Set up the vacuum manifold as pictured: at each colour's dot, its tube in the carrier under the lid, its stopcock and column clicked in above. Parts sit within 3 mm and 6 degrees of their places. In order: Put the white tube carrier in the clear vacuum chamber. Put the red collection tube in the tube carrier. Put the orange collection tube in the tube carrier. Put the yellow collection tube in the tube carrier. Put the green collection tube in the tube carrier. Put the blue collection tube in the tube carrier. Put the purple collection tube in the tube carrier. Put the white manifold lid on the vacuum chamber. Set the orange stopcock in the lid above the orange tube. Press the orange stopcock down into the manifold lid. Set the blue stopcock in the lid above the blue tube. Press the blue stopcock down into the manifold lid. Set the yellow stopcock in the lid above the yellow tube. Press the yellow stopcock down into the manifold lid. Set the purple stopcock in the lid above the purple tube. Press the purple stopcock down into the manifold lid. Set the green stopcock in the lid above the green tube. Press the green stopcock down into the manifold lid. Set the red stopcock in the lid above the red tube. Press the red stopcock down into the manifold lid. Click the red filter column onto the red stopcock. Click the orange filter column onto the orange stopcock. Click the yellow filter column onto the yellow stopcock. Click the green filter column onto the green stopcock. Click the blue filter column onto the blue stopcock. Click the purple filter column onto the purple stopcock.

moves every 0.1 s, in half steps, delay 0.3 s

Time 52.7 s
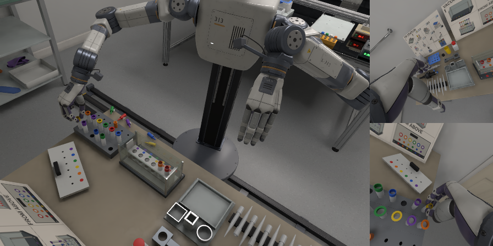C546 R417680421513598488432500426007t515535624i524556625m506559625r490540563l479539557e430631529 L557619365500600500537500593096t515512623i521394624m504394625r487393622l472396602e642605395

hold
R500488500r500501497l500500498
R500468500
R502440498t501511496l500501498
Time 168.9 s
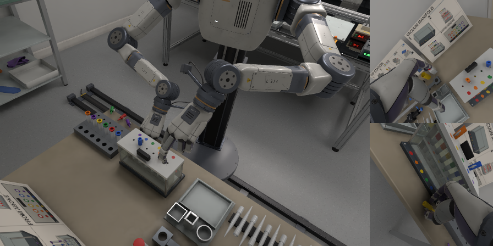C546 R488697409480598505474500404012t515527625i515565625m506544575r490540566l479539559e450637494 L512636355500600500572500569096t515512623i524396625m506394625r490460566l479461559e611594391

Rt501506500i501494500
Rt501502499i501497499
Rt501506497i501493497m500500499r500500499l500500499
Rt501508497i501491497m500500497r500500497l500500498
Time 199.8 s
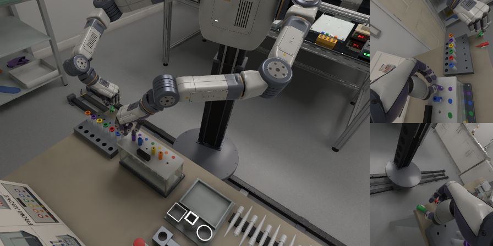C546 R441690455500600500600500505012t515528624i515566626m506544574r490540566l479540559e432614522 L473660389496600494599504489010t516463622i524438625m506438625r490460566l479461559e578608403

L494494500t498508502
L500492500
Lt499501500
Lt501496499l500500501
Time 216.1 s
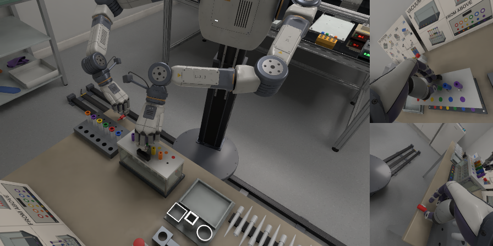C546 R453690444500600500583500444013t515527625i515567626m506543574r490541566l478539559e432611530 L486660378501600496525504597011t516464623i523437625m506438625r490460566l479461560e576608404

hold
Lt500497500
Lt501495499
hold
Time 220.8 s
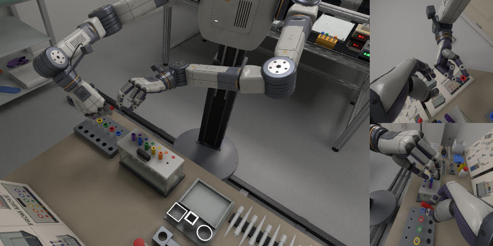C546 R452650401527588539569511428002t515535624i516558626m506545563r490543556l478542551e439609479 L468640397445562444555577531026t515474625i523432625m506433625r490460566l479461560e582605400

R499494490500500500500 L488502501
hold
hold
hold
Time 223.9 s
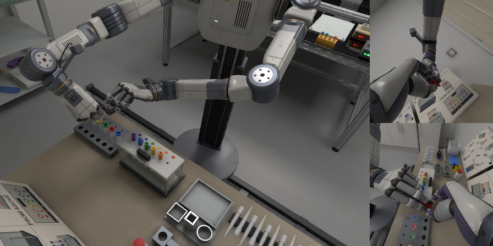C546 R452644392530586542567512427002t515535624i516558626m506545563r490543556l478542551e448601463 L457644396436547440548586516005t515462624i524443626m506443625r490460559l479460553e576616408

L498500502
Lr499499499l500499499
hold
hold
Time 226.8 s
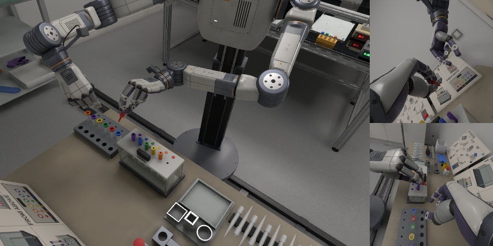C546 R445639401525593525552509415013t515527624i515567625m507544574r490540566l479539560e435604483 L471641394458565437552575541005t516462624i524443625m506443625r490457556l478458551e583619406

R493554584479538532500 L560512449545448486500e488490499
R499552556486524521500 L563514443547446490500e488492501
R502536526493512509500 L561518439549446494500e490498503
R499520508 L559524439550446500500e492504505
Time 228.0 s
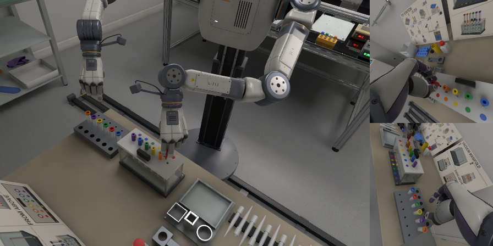C546 R442653423500600500516500401013t515527624i515567625m507544574r490540566l479539560e427598528 L504656367500600499486501599005t516462624i524443625m506443625r490457556l478458551e582620407

hold
hold
L502500502498498502500
L504502504496498502500
L504506504
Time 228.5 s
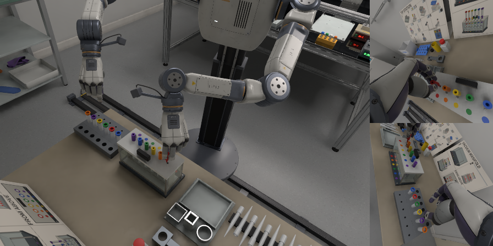C546 R442653423500600500516500401013t515527624i515567625m507544574r490540566l479539560e427598528 L505658367500600499485501599005t516462624i524443625m506443625r490457556l478458551e583621407

L500510502
L500512500
L500514500
L500512500
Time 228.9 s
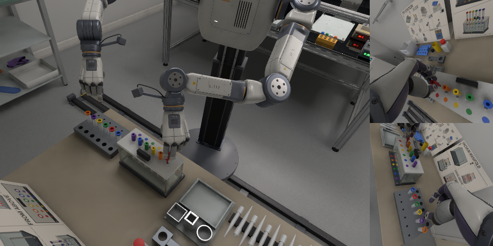C546 R442653423500600500516500401013t515527624i515567625m507544574r490540566l479539560e427598528 L505658367499600497484503599005t516462624i524443625m506443625r490457556l478458551e584622408

L500512500
L500512500t500488496m500504499
L500512500
hold
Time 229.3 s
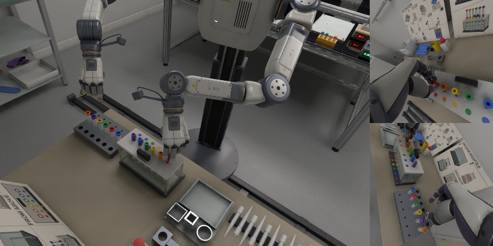C546 R442653423500600500516500401013t515527624i515567625m507544574r490540566l479539560e427598528 L505661367499600497484503599005t516462624i524443625m506443625r490457556l478458551e584623408

hold
hold
Lt500492497i499505498m500504498
L498502500t500498499i500501499m500501499
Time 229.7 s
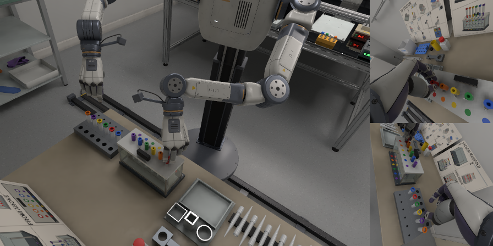C546 R442653423500600500516500401013t515527624i515567625m507544574r490540566l479539560e427598528 L505663367499600497484503599005t516462624i524443625m507443626r490457556l478458551e584624409

L498500498t500501500i500499500m500499500
L498494498t500503500i500496500m500496500
L498482498t500504500i500495500m500495500
L500476496
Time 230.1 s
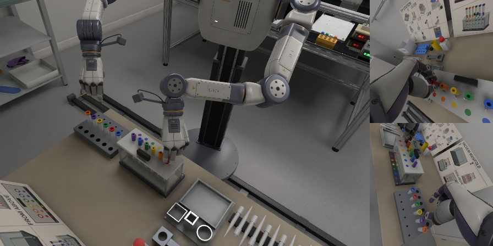C546 R442653423500600500516500401013t515527624i515567625m507544574r490540566l479539560e427598528 L505663367499600497484503599006t515463624i524442625m507443625r490457556l478458551e584624409

L503480484t500503500i500499500r500501502l500501501
L506490474r500500504l501503503
L504500476r500501504l501502505
L503508486r500503504
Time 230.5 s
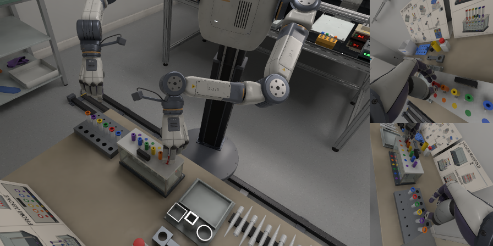C546 R442653423500600500516500401013t515527624i515567625m507544574r490540566l479539560e427598528 L505660367499600497484503599014t515467624i524438625m507438625r490457556l478458551e583623408

L502516500r500503504l500500502
L501522508r500501504l500500502
L503526510500500500500t499501500r500499503
L503530508r500500502l500500502e508508503
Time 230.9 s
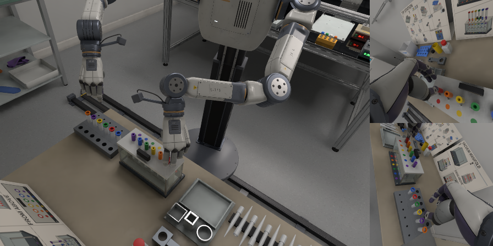C546 R442653423500600500516500401013t515527624i515567625m507544574r490540566l479539560e427598528 L506659363499600497484503599016t515469624i524438625m507437625r490458561l479461555e583622407

L504530504t498506502r500500502
L504526498t498508503l501500502
L503514492t497510503
L503502486t497512504
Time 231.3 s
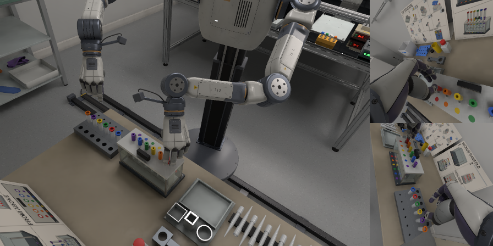C546 R442653424500600500516500401013t515527624i515567625m507544574r490540566l479539560e427598528 L505660365497600496485503599010t516463622i524438625m507437625r490460565l478461557e584623408

L501496486t497512503
L501492492t497510502
L500492498t498507501
Lt500501500
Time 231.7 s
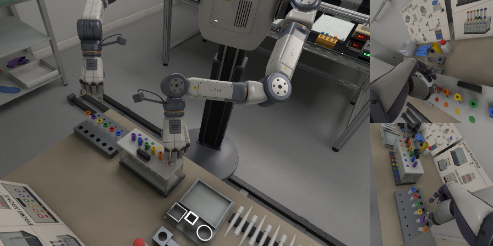C546 R442653424500600500516500401013t515527624i515567625m507544574r490540566l479539560e427598528 L506660364498600497484503599013t516466624i524438625m507437625r490460566l479461559e584622407

Lt501495499
hold
Lt501495499
hold
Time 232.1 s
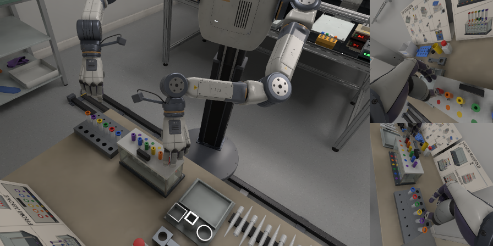C546 R442653423500600500516500401013t515527624i515567625m507544574r490540566l479539560e427598528 L506659362499600497484503599022t513475626i524438625m507437625r490460566l479461559e584621407

hold
Rt500496501i500506501m499500504
Rt499484502i501518502m499504521
Rt500471501i504529501m498527543
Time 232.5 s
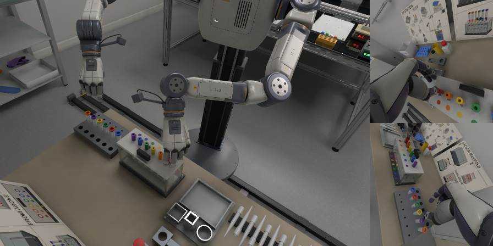C546 R442653423500600500516500401013t515527624i515567625m507544574r490540566l479539560e427598528 L506659362499600497484503599017t514469625i524438625m507437625r490460566l479461559e584621407

Rt500467498i508531498m499551545
Rt501476497i506521497m500552528
Rt500487497i505510497m502538508
Rm502518500
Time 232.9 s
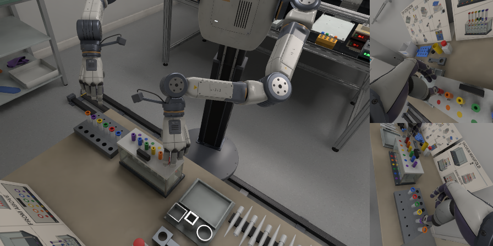C546 R442653423500600500516500401052t515506627i517590627m504556608r490540566l479539560e427598528 L506659362499600497484503599016t515469624i524438625m507437625r490460566l479461559e584621407

hold
R502500498t500505501i500496500m500493500 L504496500
R507500493500502500500t500511501i500491500m500488500 L522478502500504500500
R511502485t500515501i500492499m500488500 L546458502500508500500
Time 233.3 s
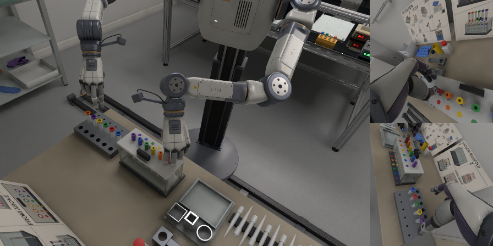C546 R442653423500600500516500401096t515488623i524602625m506605625r490540566l479539560e427598528 L506659362499600497484503599016t515469624i524438625m507437625r490460566l479461559e584621407

R518508477500506500500t500513500m500488500 L572450502500518500500
R522516472500510500500t500512500i500493499m500488500 L592456502502528500500
R522522474500512502500t500513500i500488500m500488500 L602464502502534498500e626496476
R520528476500512502500t500513500i500488500m500488500 L604468502502536498500
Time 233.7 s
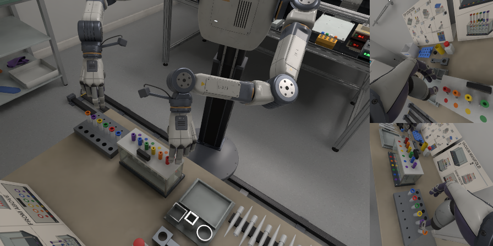C546 R443653421500600500515500401077t515501624i523592626m506593625r490540566l479539560e427599527 L511653363499600497488503599016t515469624i524438625m507437625r490460566l479461559e588621405

R516532479500510500500t500511500i500488500m500489500 L604470502502536498500
R514536481500512500500t500503500i500495500m500495500 L606472503502536500500
R511536485500512500500t500502500i500495500m500497500e505518482 L606476503502536500500
R513538485500512500500t500499500i500499500 L606478503502536498500
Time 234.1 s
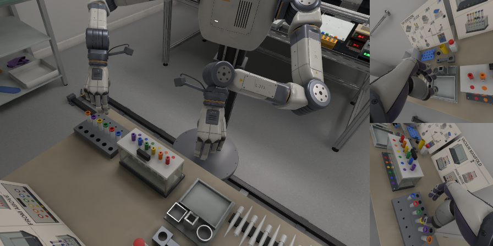C546 R447658416500600500507500400048t515516624i523580625m506577625r490540566l479539560e428604521 L532646363499600498511502599016t515469624i524438625m507437625r490460566l479461559e612621400

R511536487500512500500t500503499i500498499m500497499r500500499l500500499 L606480503502534498500
R509538489500510500500t500503500i500498500m500499500r500500499l501500500 L606482503502534498500e623460536
R505540492500510500500t500504500i500498500m500498500 L608484505502534498500
R505540492500510500500t500501500m500501500r500500501 L608486505502536500500
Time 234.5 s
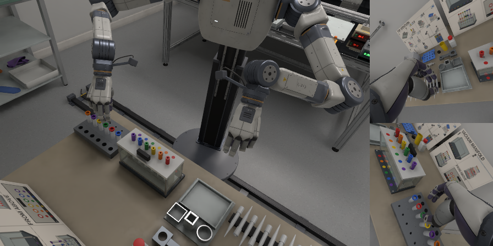C546 R450666413500600500498500400040t515519624i523574625m506573625r490540566l479539560e430609517 L553641363499600499536502593016t515469624i524438625m507437625r490460566l479461559e638618402

R504534494500508502500 L608492503502534500500
R504526498t500499500m500501500 L606500501500530500500
R500514500 L586512501500520500500
L558518503
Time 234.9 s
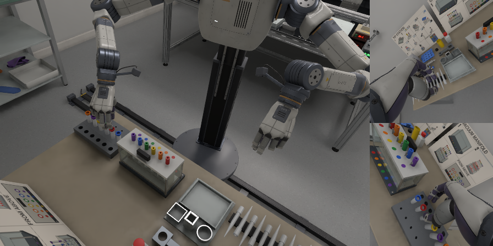C546 R451673411500600500491500400035t515522624i523572625m506572625r490540566l479539560e431614515 L574638364500600500557501582016t515469624i524438625m507437625r490460566l479461559e662610411

L530514500
L510506499
hold
hold
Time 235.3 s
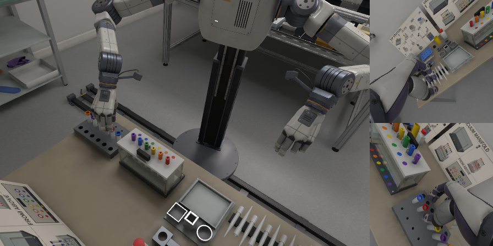C546 R451676411499600500490500400036t515521624i523572625m506572625r490540566l479539560e432616514 L590640364499600500566501575016t515469624i524438625m507437625r490460566l479461559e678601422

hold
R502520500498500498500t500505500i500496500m500495500
R500540500
R500548502i500496500m500495500
R500538500t500504500i500496500m500495500
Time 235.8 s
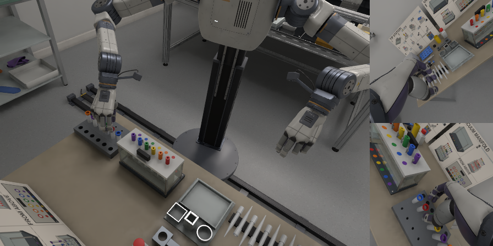C546 R451676411499600500491500400036t515521624i523572625m506572625r490540566l479539560e432616514 L590640364500600500566501575016t515469624i524438625m507437625r490460566l479461559e679601423

R500522500i500496500m500495500
Rt500503500i500496500m500495500
Rt500504500i500496500m500495500
Ri500496500m500495500
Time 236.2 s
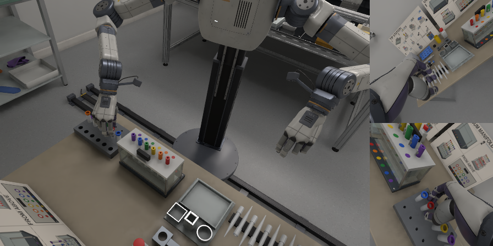C546 R451683411500600500491500400026t515526624i523567625m506566625r490540566l479539560e434619514 L590640364500600500566500575016t515469624i524438625m507437625r490460566l479461559e679601423

Rt500504500i500495500m500495500
Rt500504500i500495500m500495500
Rt499504500i500495500m500495500
Rt499499500i500495500m500497500
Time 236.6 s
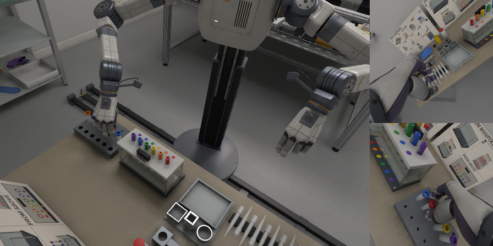C546 R451685411500600500491500400015t515531624i523562625m506560625r490540566l479539560e434619514 L590640364500600500566500575016t515469624i524438625m507437625r490460566l479461559e679601423

Rt500504499i500499499m500498499r500500499
Rt501510496i499497498m500497497r500500497l500500498
Rt502517495i499496498m500495497l500500497
Ri499494498r500500497
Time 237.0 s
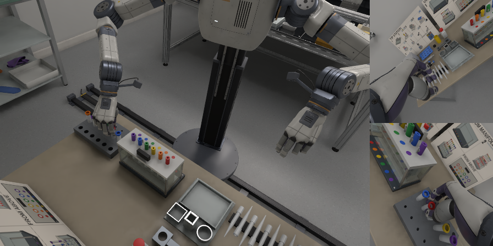C546 R451684411500600500491500400010t515532625i524558626m506556626r490540566l479539560e434619514 L590640364500600500566500575016t515469624i524438625m507437625r490460566l479461559e679601423

Rt501513496m499494497r500500497l501500497
Rt501511496i499492497m499493496r500500497
Rr500500497l501501498
R500490500m500494497r500500497l500500498
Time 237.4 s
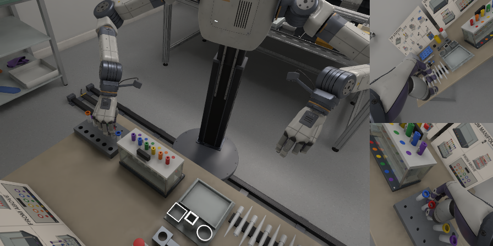C546 R451685411500600500491500400007t516535624i524558625m506556625r490540564l479539558e434619514 L590640364500600500566500575016t515469624i524438625m507437625r490460566l479461559e679601423

R500470500
R502444498t500512496m500495498r500501497l500500498
R506420497
R517408487
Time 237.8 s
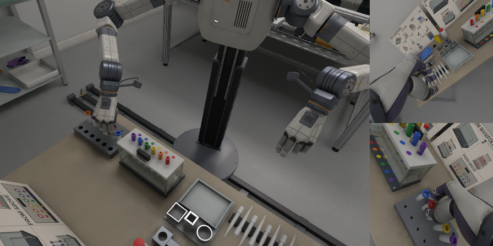C546 R451684411500600500491500400007t516535624i524558625m506555624r490540560l479539554e434619514 L590640364500600500566500575016t515469624i524438625m507437625r490460566l479461559e679601423

R530404476i498493498r499501499l500501499
R543412465e498486456
R556418456
R564430449500502500500r500501499l500501499 L500500500500502500500
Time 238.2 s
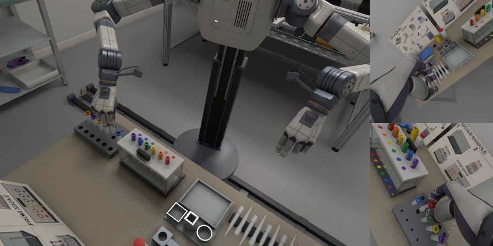C546 R452670410500600499490499400007t516535624i524558625m506555625r490541557l479539552e432614514 L590640364500600500566500575016t515469624i524438625m507437625r490460566l479461559e679601423

R571438444
R573448442
R577458440
R579464436
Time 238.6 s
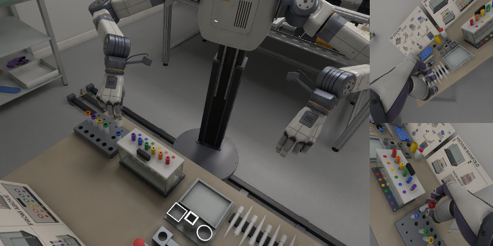C546 R462653402500600499490499400007t516535624i524558625m506555625r490541557l478541552e433613503 L590640364500600500566500575016t515469624i524438625m507437625r490460566l479461559e679601423

R582470434
R584478435
R586484435500502500500e555494414
R584494435
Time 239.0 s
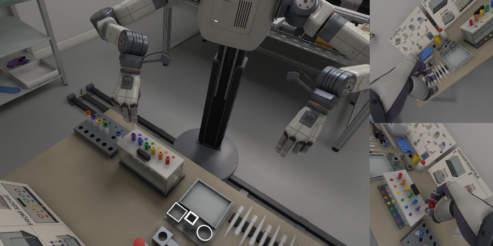C546 R478644389500600499490499401007t516535624i524558625m506555625r490542556l478541551e439615484 L590640364500600500567500574016t515469624i524438625m507437625r490460566l479461559e679601423

R583506437
R571520446498500500500
R549530460
R526530478
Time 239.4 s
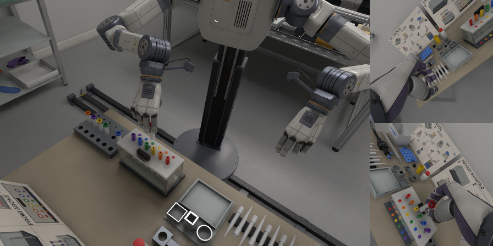C546 R494641376501600500489500401007t516535624i524558625m506555625r490542556l478541551e451615466 L590640364500600500567500574016t515469624i524438625m507437625r490460566l479461559e679601423

R511518493
hold
L500500500
hold
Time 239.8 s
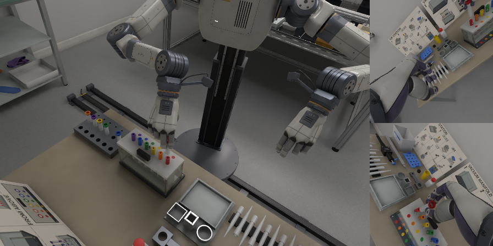C546 R505646367500600499489499401007t516535624i524558625m506555625r490542556l478541551e460617458 L591641364500600500567500574016t515469624i524438625m507437625r490460566l479461559e679601423

R498500500i498492497r500501500l500501500
R496502502496500496500
R494504502495500494500
R494508502
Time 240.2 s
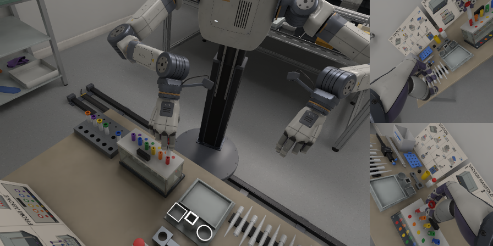C546 R506646367501600499489499401007t516535624i524558625m506555625r490542556l478541551e460617458 L590640364500600500567500574016t515469624i524438625m507437625r490460566l479461559e679601423

R498510502498500498500
R500510500
R500510500
R500510500
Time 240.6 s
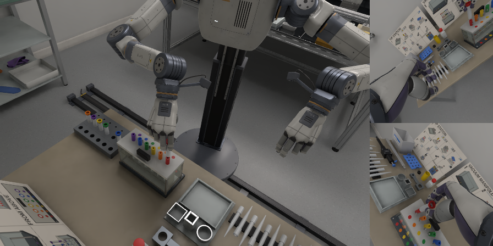C546 R505647367503600496489497401007t516535624i524558625m506555625r490543556l478542551e459618460 L590640364500600500567500574016t515469624i524438625m507437625r490460566l479461559e679601423

R500510500
hold
hold
hold
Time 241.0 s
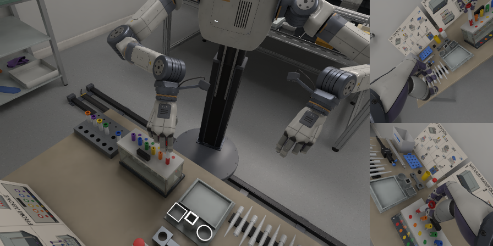C546 R505649367504600496489497401007t516535624i524558625m506555625r490543556l478542551e459619460 L590641364500600500567500574016t515469624i524438625m507437625r490460566l479461559e679601423

Rt500506498i499496498m500498499
R500502500t500501500i500499500m500499500
Rt500498500i500502500m500502500
Rt500496500i500504500m500504500
Rt500491500i500510500m500513500r500499502l500499501
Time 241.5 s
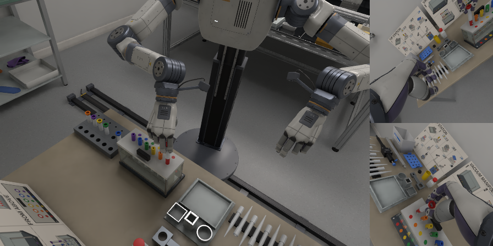C546 R505650367504600496489497401007t516535624i524558625m506555625r490543556l478542551e459620461 L590640364500600500567500574016t515469624i524438625m507437625r490460566l479461559e679601423

Rt500491500m500513500r500499504l501498505
Rt500495500i500506500m500508500l500499503
Ri500501500r500499506l501498505
Rl501499504
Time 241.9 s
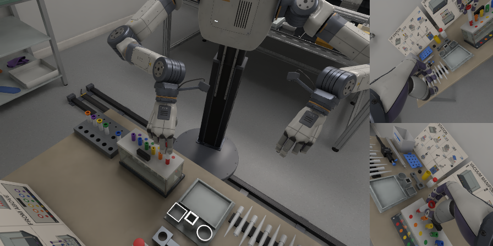C546 R505650367504600496489497401017t516530624i524563625m506560625r490542556l478542551e459620461 L590640364500600500567500574016t515469624i524438625m507437625r490460566l479461559e679601423

R502496502r500499505
R502490502t499500501r500500502
R502484502r500500502l500500501
R500476500l500500501
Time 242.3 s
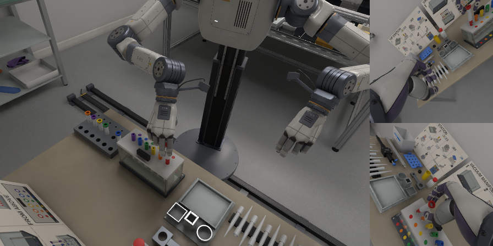C546 R505650367504600496489497401029t516525624i524568625m506568625r490541563l479539557e459620461 L590640364500600500567500574016t515469624i524438625m507437625r490460566l479461559e679601423

R500466500
R501466508
R502478522
R502496528
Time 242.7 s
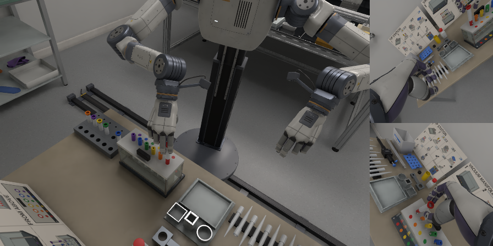C546 R505647367504600496489497401029t515525625i524568625m506568625r490541566l479539559e459619460 L590640364500600500567500574016t515469624i524438625m507437625r490460566l479461559e679601423

R502506522
R501512510e493500507
R500516502
R500516498
